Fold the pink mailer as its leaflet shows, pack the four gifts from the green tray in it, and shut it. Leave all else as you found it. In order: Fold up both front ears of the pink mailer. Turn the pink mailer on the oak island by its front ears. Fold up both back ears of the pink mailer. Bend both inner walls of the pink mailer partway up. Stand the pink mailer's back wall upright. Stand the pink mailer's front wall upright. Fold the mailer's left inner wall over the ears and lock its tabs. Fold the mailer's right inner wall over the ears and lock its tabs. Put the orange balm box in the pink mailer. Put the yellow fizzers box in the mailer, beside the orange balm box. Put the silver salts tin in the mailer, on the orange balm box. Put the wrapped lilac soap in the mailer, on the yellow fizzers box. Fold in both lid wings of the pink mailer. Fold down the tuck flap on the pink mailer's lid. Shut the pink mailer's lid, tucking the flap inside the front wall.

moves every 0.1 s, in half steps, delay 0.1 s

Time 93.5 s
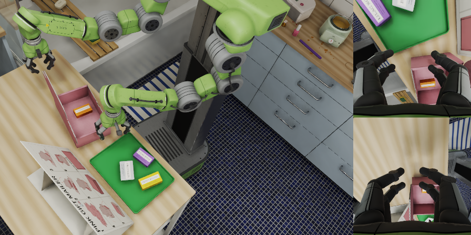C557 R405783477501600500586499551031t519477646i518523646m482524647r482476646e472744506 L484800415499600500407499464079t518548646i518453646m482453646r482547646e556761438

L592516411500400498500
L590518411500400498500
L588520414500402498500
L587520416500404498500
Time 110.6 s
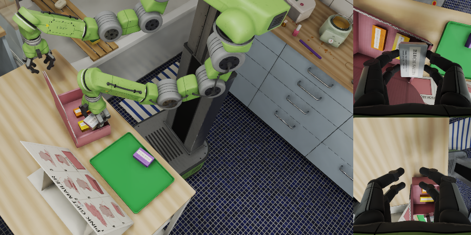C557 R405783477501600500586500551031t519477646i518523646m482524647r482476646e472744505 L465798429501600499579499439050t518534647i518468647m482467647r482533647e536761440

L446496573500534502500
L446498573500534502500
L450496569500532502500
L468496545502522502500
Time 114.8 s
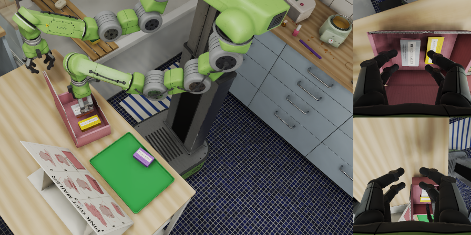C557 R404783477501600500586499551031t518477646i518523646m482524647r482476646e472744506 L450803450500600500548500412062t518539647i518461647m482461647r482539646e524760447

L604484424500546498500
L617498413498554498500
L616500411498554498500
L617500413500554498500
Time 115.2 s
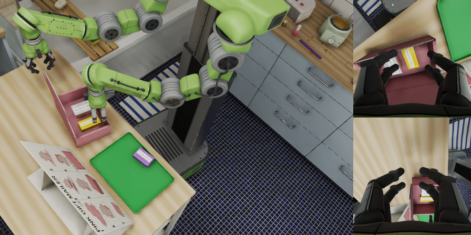C557 R405783477501600500586499551031t518477646i518523646m482524647r482476646e472744505 L470800435499600500517500402062t518539647i518461647m482461647r482539646e540763442

L617500413500554496500
L615502415498556498500
L615504415498554498500
L611514418498552498500
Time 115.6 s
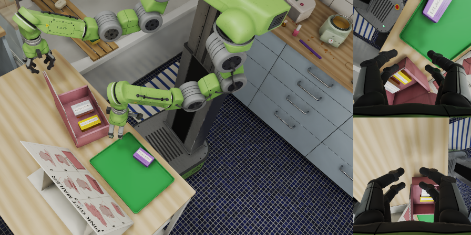C557 R405783477501600500586499551031t518477646i518523646m482524647r482476646e472744505 L492800417499600500479500402062t518539647i518461647m482461647r482539646e560763440

L605526422498550498500
L598538427498548498500
L589540436498544498500
L557528461498528498500
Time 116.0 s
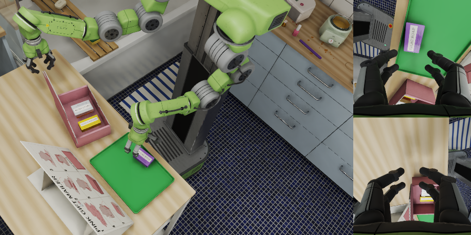C557 R405783477501600500586499551031t519477646i518523646m482524647r482476646e472744505 L513806401499600500448500415062t518539647i518461647m482461647r482539646e574763443

L525512486
Le502470502
L502498500500500498500
hold
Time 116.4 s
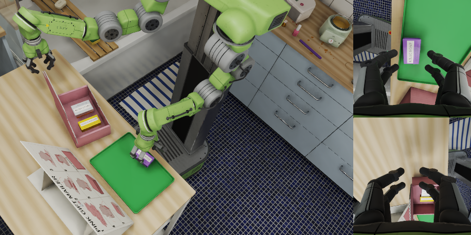C557 R405783477501600500586499551031t518477646i518523646m482524647r482476646e472744505 L518808398499600500440500420062t518539647i518461647m482461647r482539646e577763445

hold
Re498502500 L504526502e507490505
L504552502
L504558502
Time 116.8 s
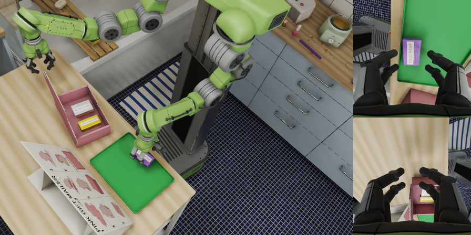C557 R405783477501600500586499551031t518477646i518523646m482524647r482476646e472744505 L518811398500600500440500420062t518539647i518461647m482461647r482539646e577762445

L502546500
L495526494
L491510487
L488502483
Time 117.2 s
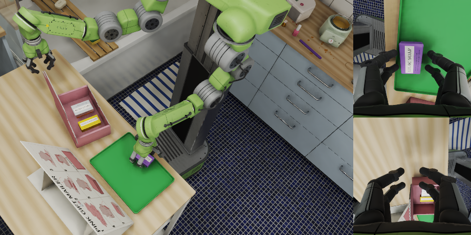C557 R405783477501600500586500551031t518477646i518523646m482524647r482476646e472744505 L517820397500600500440500420062t518539647i518461647m482461647r482539646e578764445

L490502483
L493508489
L498512496
L502510502
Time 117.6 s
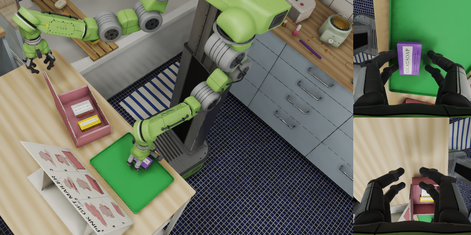C557 R405783477501600500586500551031t518477646i518523646m482524647r482476646e472744505 L515821394500600500441500420062t518539647i518461647m482461647r482539646e575765443

L502504502
hold
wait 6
Lt500495500i500505500m500505500r500495500
hold
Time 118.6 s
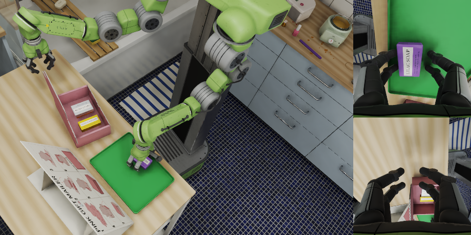C557 R405783477501600500586499551031t518477646i518523646m482524647r482476646e472744505 L515822394500600500441500420062t518539647i518461647m482461647r482539646e575765443

Lt500495500i500505500m500505500r500495500
Lt500495500i500505500m500505500r500495500
Lt500495500i500505500m500505500r500495500
Lt500495500i500505500m500505500r500495500
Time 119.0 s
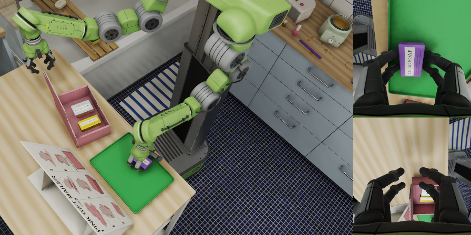C557 R405783477501600500586499551031t518477646i518523646m482524647r482476646e472744505 L515822394500600500441500420052t518534647i518466647m482466647r482534647e575765443

Lt500499500i500501500m500505500r500495500
Lt500497499i500504499m500504499r500496499
Lt500493499i500511498m500510498r500491498
Lt500489497i500517496m500516496r500485496
Lt500489497m500516496r500485496
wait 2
L502464502
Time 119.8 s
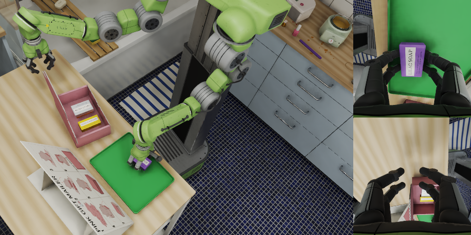C557 R405783477501600500586499551031t518477646i518523646m482524647r482476646e472744505 L515822394500600500441500420045t518530646i518469647m482469647r482530646e575765443

L498430504500498500500
L480416518500486500500
L457424534500472500500
L432432550500456500500
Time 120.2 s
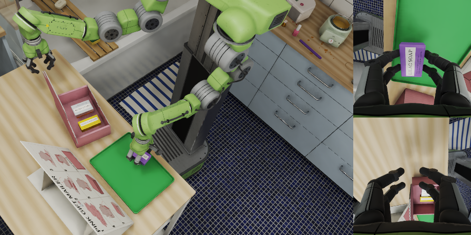C557 R405783477501600500586499551031t518477646i518523646m482524647r482476646e472744505 L514811396500600500443500418045t518530646i518469647m482469647r482530646e574762442

L417442558500448500500
L411456562502446500500
Re498502500 L413472562502448500500e439488488
L417486562502452502500e439492494
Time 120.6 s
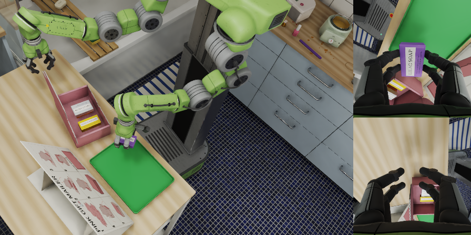C557 R405783477501600500586500551031t518477646i518523646m482524647r482476646e472744505 L495799408501600500479500402045t518530646i518469647m482469647r482530646e564759439

L419494562500454502500e440498497
L421498559500454502500e436502500
Re500494500 L421498557500452502500e460500500
L421498557502452502500
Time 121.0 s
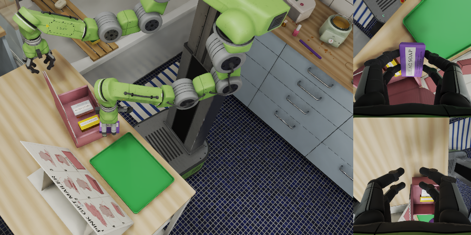C557 R405783477500600500586500551031t519477646i518523646m482524647r482476646e472745505 L480798419501600499508499400045t518530646i518469647m482469647r482530646e552757438

L419498558502454502500
L417500558500454502500
L425500555500456502500
L453498536500472502500
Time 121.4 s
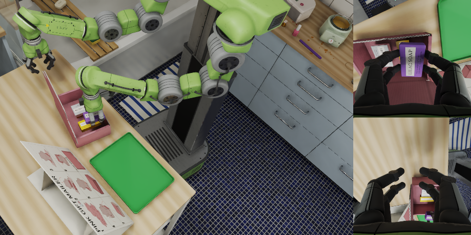C557 R405783477500600500586500551031t518477646i518523646m482524647r482476646e472744505 L463798431501600500540499409045t518530646i518469647m482469647r482530646e537756440

L483498514
hold
hold
hold
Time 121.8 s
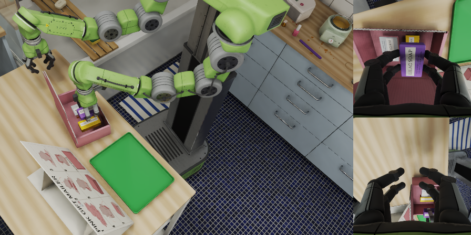C557 R404783477501600500586500551031t519477646i518523646m482524647r482476646e472744506 L457798436501600499552499414045t518530646i518469647m482469647r482530646e531755442

hold
L502500498
hold
hold
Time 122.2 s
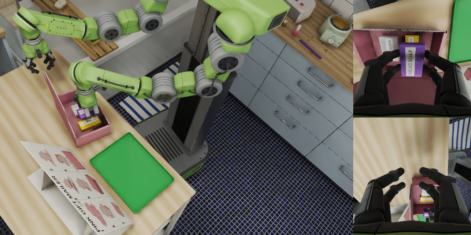C557 R404783477501600500586499551031t518477646i518523646m482524647r482476646e472744505 L457798436500600500551500414045t518530646i518469647m482469647r482530646e531755442

hold
L504532498
L504566498
L504584500
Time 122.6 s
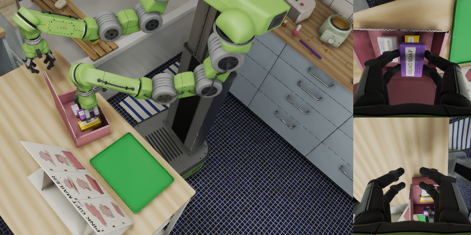C557 R405783477501600500586500551031t518477646i518523646m482524647r482476646e472744506 L457803435501600500551499414045t518530646i518469647m482469647r482530646e532756442

L502572500
L504554500
L504532500
L504512500
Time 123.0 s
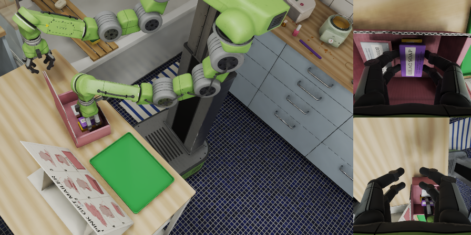C557 R404783477501600500586499551031t518477646i518523646m482524647r482476646e472744506 L457816435501600500551499414045t518530646i518469647m482469647r482530646e533763442

L502502500
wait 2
Lt500492499i500512498m500511498r500489498
Lt500497499i500504499m500504499r500496499
Lt500501500i500499500m500499500r500501500
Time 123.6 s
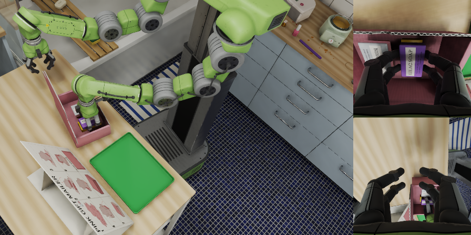C557 R405783477501600500586499551031t518477646i518523646m482524647r482476646e472744505 L457817435500600500551500414046t518531646i518469647m482469646r482531646e533763442

L504502500t500501500m500499500r500501500
Lt500502500i500498500m500498500r500502500
Lt500502500i500498500m500498500r500502500
Lt500504500i500495500m500495500r500504500
Li500495500
Li500495500m500495500
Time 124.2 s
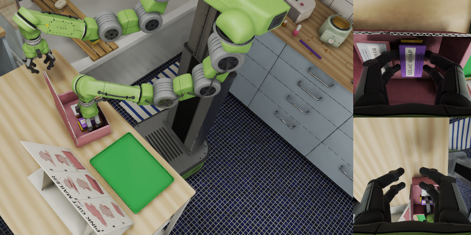C557 R405783477501600500586500551031t519477646i518523646m482524647r482476646e472744506 L457817435500600500551500414053t518535646i518466646m482466646r482534646e534763442

hold
Li500497500
Lm500498500
L502498500i500499500
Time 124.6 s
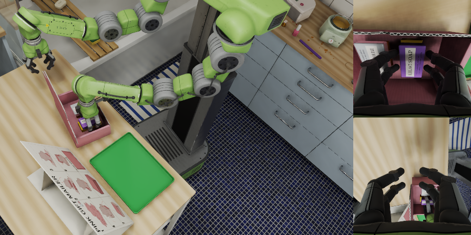C557 R405783477501600500586500551031t518477646i518523646m482524647r482476646e472744506 L457817435500600500551500414058t518536646i518462646m482462646r482536646e534763442

L502496500m500499500
L502494500i500501500
L502494500m500501500
hold
Li500501500
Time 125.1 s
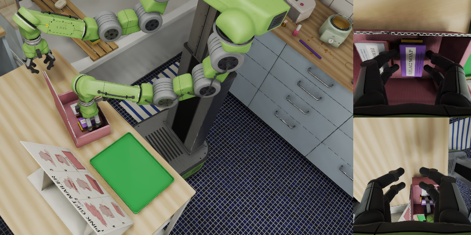C557 R405783477501600500586499551031t519477646i518523646m482524647r482476646e472744506 L457817435500600500551500414058t518536646i518462646m482462646r482536646e534763442

Lm500501500
hold
hold
L504498500
L504496500
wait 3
R504496502t500494500i500506500m500506500r500494500 L506460501t500495500i500505500m500505500r500495500
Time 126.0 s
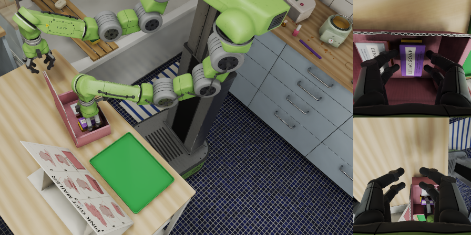C557 R405783477501600500586500551031t519477646i518523646m482524647r482476646e472744506 L457816435500600500551500414057t518536646i518463646m482463646r482536646e534763442

R506494501500500502500t500492500i500508500m500508500r500493500 L508424501500502500500
L513410491500514500500i500505500m500505500
L524424474500530500500t500497500i500504500m500504500r500496500
L535446443500558500500t500493498i500511498m500510498r500490498
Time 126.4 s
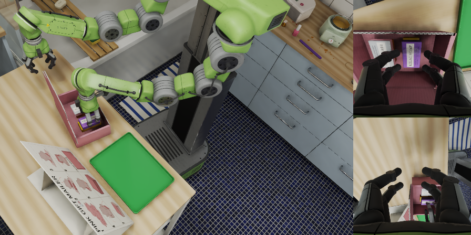C557 R405783478500600500586500551044t519470646i518530646m482530647r482470646e473744506 L458805435500600500548500412049t518532646i518467647m482467646r482532646e534759442

Rr500499500 L543464418500584498500t500501500i500501500m500501500r500500501
L549474403500596498500t500502500
L549476403500598498500t500504501r500505501
L550476405500600498500
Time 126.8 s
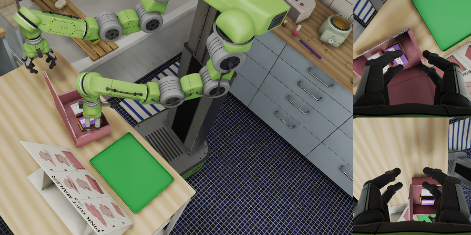C557 R405782477500600500586500551046t519469646i518531646m482531647r482469646e473744506 L464797423500600500507500400040t518529646i518472646m482472646r482527646e539754437

L548474407498598500500
L534474411498590500500
L515472420498576500500
L478468434498554498500
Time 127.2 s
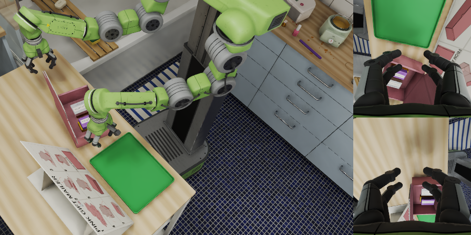C557 R405782477500600500586500551046t519469646i518531646m482531647r482469646e473744506 L474791401499600500436500423046t518531646i518469646m482469646r482531647e544748431

L449466446498532498500
L430464454500522500500
L432466460500518502500
L458476476
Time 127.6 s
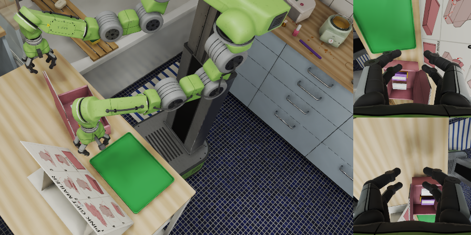C557 R405782477500600500586500551046t519469646i518531646m482531647r482469646e473744506 L468786390501600500418501443046t518531646i518469646m482469646r482531647e533738423

L485488493498504502500
hold
hold
hold
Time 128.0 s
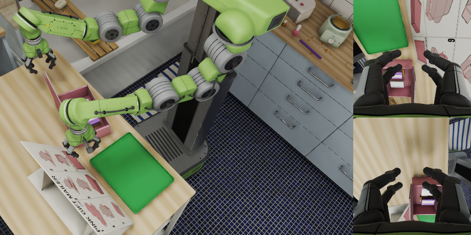C557 R405782477500600500586500551046t519469646i518531646m482531647r482469646e473744506 L460782386500600500414500449046t518532646i518469646m482469646r482531647e528735420

L502500500
hold
L502502500
hold
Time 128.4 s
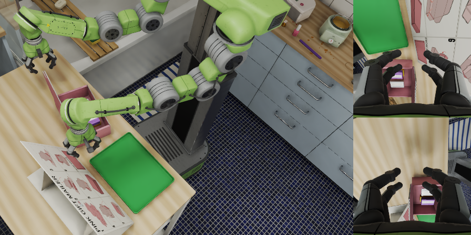C557 R405782477500600500586500551046t519469646i518531646m482531647r482469646e473744506 L460782386500600500414500449046t518532646i518469646m482469646r482531647e528735420

hold
hold
hold
R500498496487500489500t500505500i500495500m500495500r500505500e485482507 L498498500515498507500t500495500i500505500m500505500r500495500
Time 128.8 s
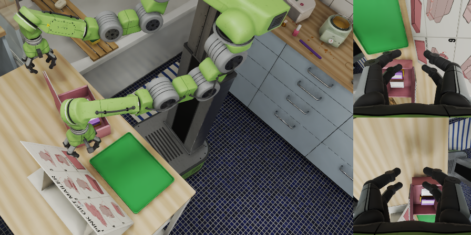C557 R405782477500600500586500551046t519469646i518531646m482531647r482469646e473744506 L460782386500600500414500449046t518531646i518469646m482469646r482531647e528735420

R499498492476500480500 L492498501529498511500
R499498490472502476500m500495500 L490498503535500515500t500495500r500495500
R505502486474502478500t500505500i500495500m500495500r500505500 L489502509531500513500t500495500i500505500m500505500r500495500
R512498477483500488500i500495500m500495500r500504500 L486498519519500508500t500495500i500505500m500504500r500495500
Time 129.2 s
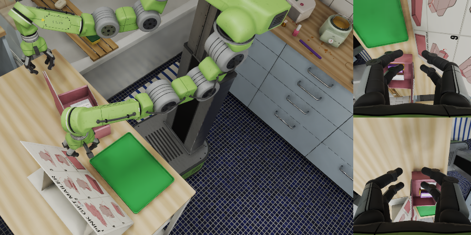C557 R405783476511599487586497551038t519473646i518527646m482527647r482473646e469741508 L458782387494599516414503448037t518527646i518473646m482473646r482527647e528734416

R521498468t500504500i500495500m500495500r500504500 L483498534t500495500i500505500m500504500r500495500
R529498461t500504500i500495500m500495500r500504500 L480498542t500495500i500505500m500504500r500495500
R528496459t500504500i500495500m500495500r500504500 L480498542t500496500i500505500m500504500r500495500
R528496459t500504500i500495500m500495500r500504500 L478498542t500496500i500505500m500504500r500495500
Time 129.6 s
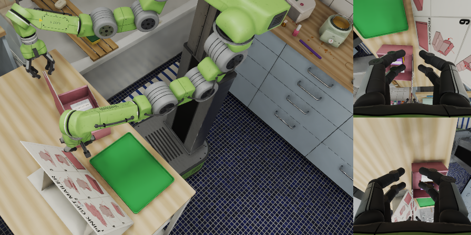C557 R408783469516597480586496552027t519478646i518522646m482522647r482478646e468742507 L454783393491597524414504449026t518521646i518479646m482478646r482521647e527735416

R527500461t500504500i500495500m500495500r500504500 L479498538t500496500i500505500m500504500r500495500
R518500476t500504500i500495500m500495500r500504500 L488498525t500496500i500505500m500504500r500495500
R507498491t500504500i500495500m500495500r500504500 Lt500496500i500505500m500504500r500495500
R502496500t500504500i500495500m500495500r500504500 Lt500496500i500505500m500504500r500495500
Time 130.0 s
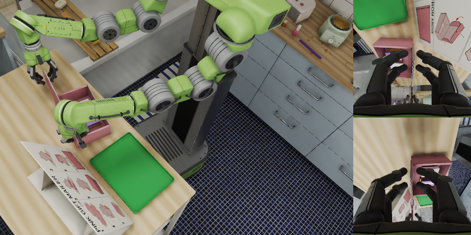C557 R413783462516597480586496552017t519483646i518516646m482516647r482482646e471743504 L450782400490597524414504449015t518516646i518484646m482482646r482516647e524736419

Rt500504500i500495500m500495500r500504500 Lt500496500i500505500m500504500r500495500
Rt500504500i500495500m500495500r500504500 Lt500496500i500505500m500504500r500495500
Rt500504500i500495500m500495500r500504500 Lt500496500i500505500m500504500r500495500
Rt500504500i500495500m500495500r500504500 Lt500496500i500505500m500504500r500495500
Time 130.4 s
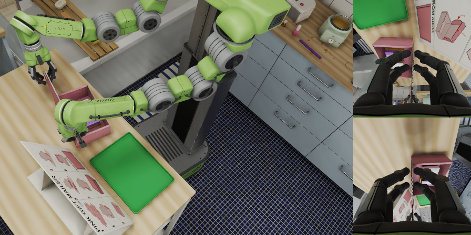C557 R413782462516597480586496552007t519488646i518511647m482511647r482486646e471743504 L450782400490597524414504449006t518511646i518489647m482486646r482511647e524736419

Rt500504500i500495500m500497500r500504500 Lt500495500i500505500m500505500r500498500
Rt500502500i500499499m500500499r500504500 Lt500501500i500500499m500505500r500500499
Rt500499500i500500499m500500499r500505500 Lt500501500i500500499m500505500
Rr500505500 Lt500496499i500505498m500502499r500495498
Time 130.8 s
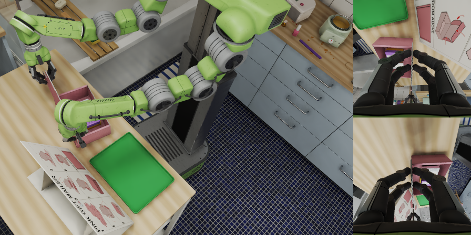C557 R413782462516597480586496552000t519491647i518508647m482509647r482491646e471743504 L450782400490597524414504449000t518508647i518492648m482491647r482509647e524736419

Rt500504498i500494498m500494498r500504498 Lt500490496i500513495m500510495r500487495
Rt500510496i500486494m500486494r500511494 Lt500486494i500520491m500517491r500480491
Rt500514494i500479490m500479490r500517490 Lt500485493i500522489m500520490r500479490
Rt500514494i500479490m500479490r500518490 Lt500486493m500519490
Ri500480490
hold
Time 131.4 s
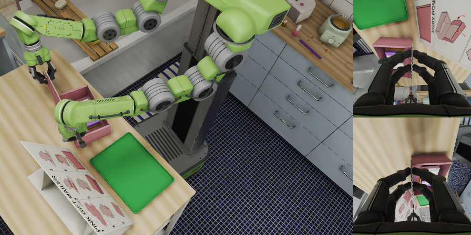C557 R413783462516597480586496552000t519493646i518506646m482507646r482493646e471743504 L450782400490597524414504449000t518507647i518493647m482493646r482507646e524736419

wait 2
R510496503500522500500 L509496505500478500500
R517496507500544500500e523518512 L515496511500458500500
R523496508500554500500e534518515 L519496514498446500500
R525496506502554502500e535514513 L518496516498446500500
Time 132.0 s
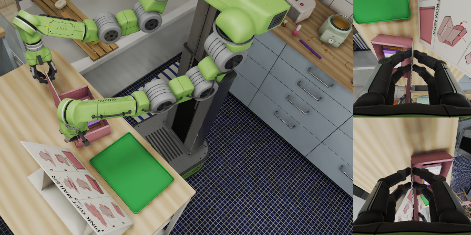C557 R413782462513597478592496539000t519493646i518506646m482507647r482494646e473745505 L451782401487597522422504437000t518507647i518494647m482493646r482506646e527739420

R522498504502554502500e535518509 L516498517498446500500m500518491
R520498500502554500500 L512498517500446498500
R520500498502554500500 L510498517500446498500
R520498496502554500500 L508498517500446498500
